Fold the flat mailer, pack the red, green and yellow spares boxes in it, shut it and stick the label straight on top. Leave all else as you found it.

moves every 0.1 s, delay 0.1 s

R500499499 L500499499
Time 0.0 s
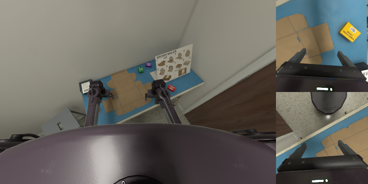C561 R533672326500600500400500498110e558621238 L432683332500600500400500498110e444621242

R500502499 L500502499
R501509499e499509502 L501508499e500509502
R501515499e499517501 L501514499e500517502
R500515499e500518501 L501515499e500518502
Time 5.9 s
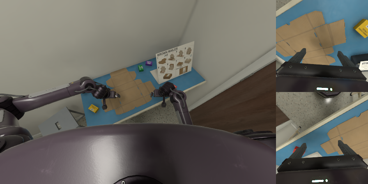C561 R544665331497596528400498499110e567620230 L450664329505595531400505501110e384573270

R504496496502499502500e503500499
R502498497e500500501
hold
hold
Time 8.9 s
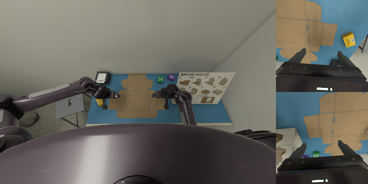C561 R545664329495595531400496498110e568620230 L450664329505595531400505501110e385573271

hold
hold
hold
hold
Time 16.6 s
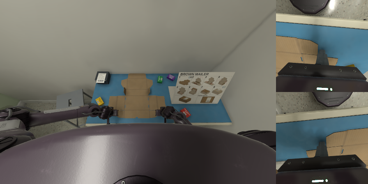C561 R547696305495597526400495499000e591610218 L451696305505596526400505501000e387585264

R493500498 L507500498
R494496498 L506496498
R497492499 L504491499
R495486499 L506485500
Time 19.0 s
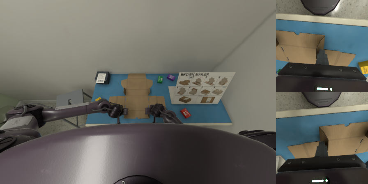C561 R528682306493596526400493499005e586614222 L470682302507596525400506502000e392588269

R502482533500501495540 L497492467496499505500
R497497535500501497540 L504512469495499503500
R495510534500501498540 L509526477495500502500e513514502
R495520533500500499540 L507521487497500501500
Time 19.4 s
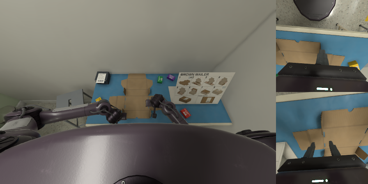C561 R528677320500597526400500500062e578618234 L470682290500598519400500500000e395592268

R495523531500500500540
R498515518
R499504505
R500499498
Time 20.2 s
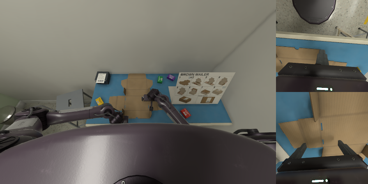C561 R527685330500597525400500500110e575619241 L471686288500598518400500500000e396593268

R501500500 L501500501
hold
hold
R500518499501499500500 L502508503
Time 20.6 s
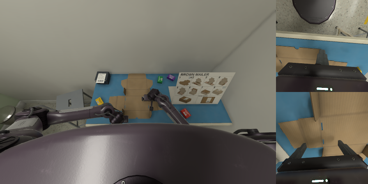C561 R527685331500597525400500500110e575619241 L471686288500598518400500500000e396593268

R500535499 L502515505
R502534499 L502511504
R501522499 L501503502
R500499499 L500499499
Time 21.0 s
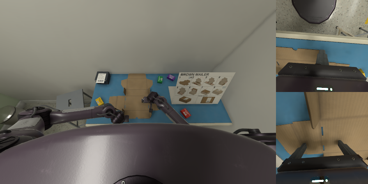C561 R527695330500597526400500499110e575619243 L471690290500598518400500500000e398594268

hold
hold
L500500499
hold
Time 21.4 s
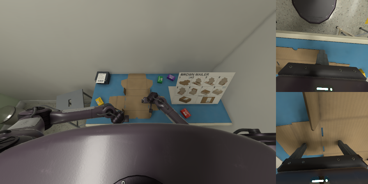C561 R527696331500597526400500499110e576619244 L471690290500598518400500500000e398594268

hold
R501501499
R501504499
R501506499 L500500502
R501508499499501500500 L500500506499500500500
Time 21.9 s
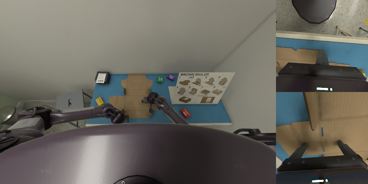C561 R527696331500596527400500499110e576619245 L471690291500598518400500500000e398594269

R501509499 L501498507
L501495506
L500493506
L500491507
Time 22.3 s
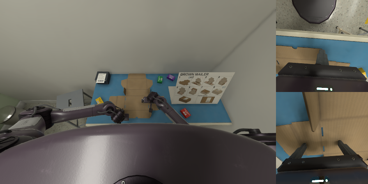C561 R527696332500597526400500499110e575619246 L471689294500599517400500500000e398594270

L500491508
L500490509
L501489512
L501489514
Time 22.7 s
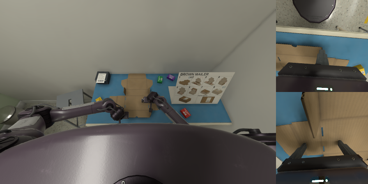C561 R527696332500597526400500500110e575619246 L471685296500599516400500500000e398594271

L501489517
L501490519
L501492522
L501494522
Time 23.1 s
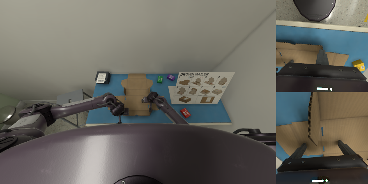C561 R527696332500597526400500500110e575619246 L471681303500599516400500500000e400593274

L501497523
L500500522e504497509
L500503521e504497509
L500505520
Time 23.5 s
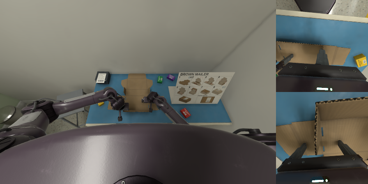C561 R527696332500597526400500500110e575619246 L471679312500599517400500500000e402592278

L500506517497500500500
L500506515492500500500
R501509499504500500500 L500506513493500500500
R501509499510500500500 L500505512497499500500
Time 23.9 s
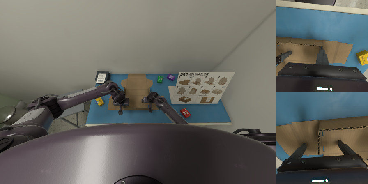C561 R527696332500596528400500500110e576618245 L472680318500600509400500500000e406592282

R501508499513501500500 L500504507
R501508498513501500500 L500503506
R501509498509500500500 L499495508
L499483517
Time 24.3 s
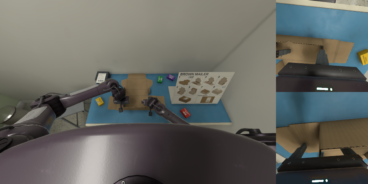C561 R527695332500589546400500500110e585616246 L471679321500600509400500500000e407592283

L500483528501500500500
L500491540
L500497546502500500500
L500498548e519490519
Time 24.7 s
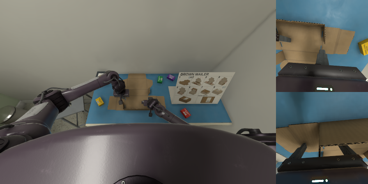C561 R527695331500589546400500500110e585615245 L471674336500599510400500500000e412589289

L500499547502500500500
L500499548
L500501546502500500500
L500502545
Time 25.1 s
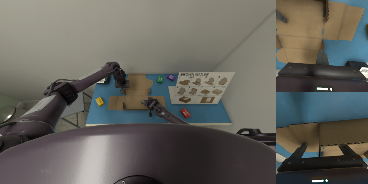C561 R527695331500589546400500500110e585615245 L471674357500599512400500500000e423585297

L500510534
L500519521501500500500
L500529509
L500536502
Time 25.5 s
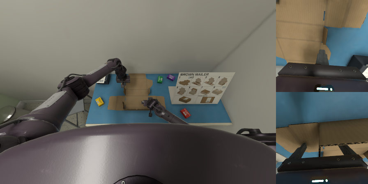C561 R527695331500589546400500500110e585615245 L471682368500599513400500500000e435585300

L500528498
L500511498
L499502499
hold
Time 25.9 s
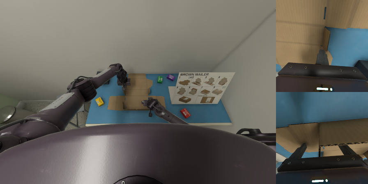C561 R527695331500589546400500500110e585615245 L471689368500599513400500500000e440587299

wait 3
L500500499
hold
L500500499
hold
hold
L500500495
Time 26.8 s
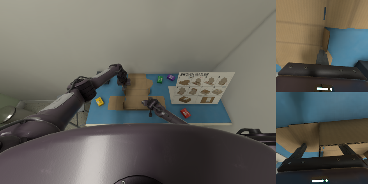C561 R527695331500589546400500500110e585615245 L471690368500599513400500500000e440587299

L500500491
L500497492
L500495492
L500494492
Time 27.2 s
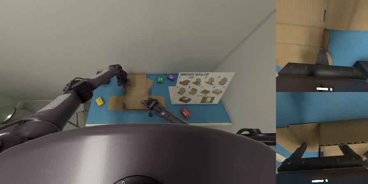C561 R527695331500589546400500500110e585615244 L471688365500599515400500499000e435588298

L500493491499501500500
L500492489
L500491488e489497500
L500491486
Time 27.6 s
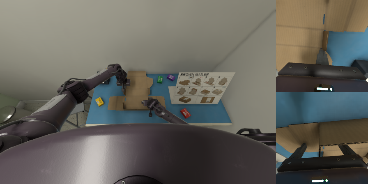C561 R527695331500589546400500500110e585615244 L471684363500599515400500500000e429587297

L500491484
L500492482
L500493480
L500495478
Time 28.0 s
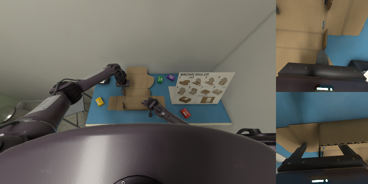C561 R527695331500589546400500499110e585615244 L471680357500599515400500500000e422587295

L500498478499500500500
L500500478504500500500
L500502478509500500500
L500504478511500500500
